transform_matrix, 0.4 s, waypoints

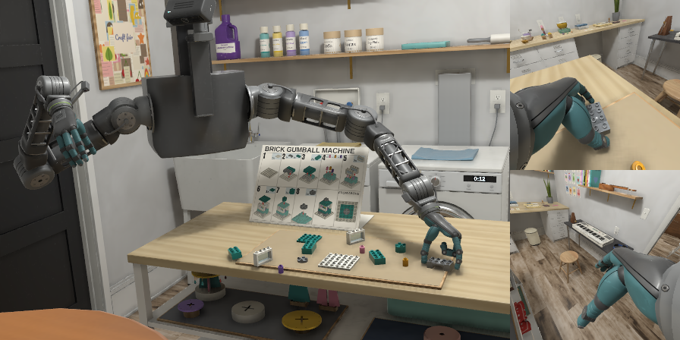R 380 -382 393, 11 41 -91, 97 -26 0, 96, tips 15 -12 123, 21 106 124, 4 106 125, -13 107 122. L 663 502 25, 24 -36 -90, -82 -57 0, 52, tips 15 -1 124, 15 -92 125, 6 -43 75, -10 -40 66. Base. Camera 1935 -416 645, -93 29 -21, 31 95 -7
right matrix: 0.232 0.967 0.106 0.380 0.877 -0.256 0.406 -0.382 0.419 -0.001 -0.908 0.393; gripper: 0.096; thumb: 0.015 -0.012 0.123; index: 0.021 0.106 0.124; middle: 0.004 0.106 0.125; ring: -0.013 0.107 0.122
left matrix: 0.513 -0.823 0.243 0.663 -0.742 -0.568 -0.357 0.502 0.432 0.003 -0.902 0.025; gripper: 0.052; thumb: 0.015 -0.001 0.124; index: 0.015 -0.092 0.125; middle: 0.006 -0.043 0.075; ring: -0.010 -0.040 0.066
base: 0.000 0.000 0.000

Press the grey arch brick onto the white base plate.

right matrix: 0.233 0.967 0.106 0.380 0.877 -0.256 0.406 -0.383 0.420 -0.001 -0.908 0.393
left matrix: 0.513 -0.823 0.243 0.662 -0.742 -0.568 -0.357 0.502 0.432 0.003 -0.902 0.025; gripper: 0.025; thumb: 0.015 -0.017 0.124; index: 0.015 -0.076 0.125; ring: -0.010 -0.040 0.067
